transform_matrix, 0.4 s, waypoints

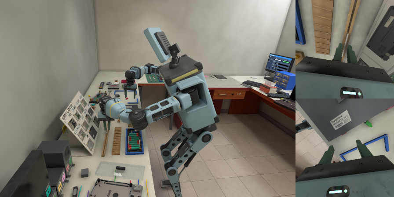R 412 -307 907, 0 1 -100, 96 -27 0, 71. L 576 102 835, 0 1 -100, 100 1 0, 16. Base. Camera 418 1198 1530, -10 -92 -39, -99 10 4
right matrix: 0.271 0.963 0.002 0.412 0.962 -0.271 0.005 -0.307 0.006 0.000 -1.000 0.907; gripper: 0.071
left matrix: -0.006 1.000 0.004 0.576 1.000 0.006 0.009 0.102 0.009 0.004 -1.000 0.835; gripper: 0.016
base: 0.000 0.000 0.000

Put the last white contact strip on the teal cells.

right matrix: 0.270 0.963 -0.002 0.412 0.963 -0.270 0.006 -0.307 0.005 -0.004 -1.000 0.907
left matrix: -0.006 1.000 0.003 0.576 1.000 0.006 0.002 0.101 0.002 0.003 -1.000 0.834; gripper: 0.000
